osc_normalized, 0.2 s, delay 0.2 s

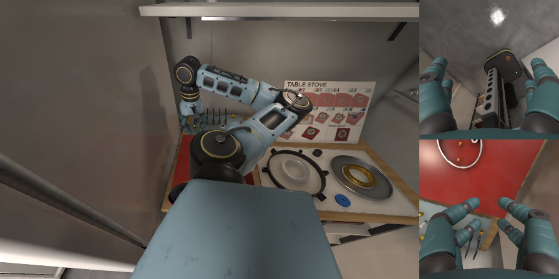R 179 -505 1022, 0 0 -100, 91 41 0, 24, tips 19 -20 131, 19 20 131, -19 20 131, -19 -20 131. L 155 459 1133, -4 7 -100, 83 -55 -7, 112, tips 19 66 131, 19 -66 131, -19 -66 131, -19 66 131. Base. Head -83 45. Camera 60 -81 1396, 9 -70 -71, -99 -13 0

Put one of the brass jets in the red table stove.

[-0.018, -0.080, -0.020, -0.014, -0.004, -0.139, 0.56, 0.000, 0.000, 0.000, 0.000, 0.000, 0.000, 0.000, 0.000, 0.000, 0.000, 0.000, 0.000, 0.000, 0.000, 0.000, 0.000, 0.000, 0.000, -1.00, 0.000, 0.000, 0.000, 0.000, 0.000, 0.000, 0.000, 0.000, 0.000, 0.000, 0.000, 0.000, 0.000, 0.000, 0.000, 0.000, 0.000]
